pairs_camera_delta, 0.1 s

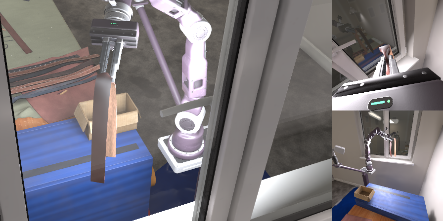R -136 -82 1203, -10 88 -47, -100 -9 5, 12. Camera 2198, 8 -77 -64

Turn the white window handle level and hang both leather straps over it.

position x=+27 y=+8 z=-54 rotation rx=-3.8 ry=-4.9 rz=-1.6 grip=-12
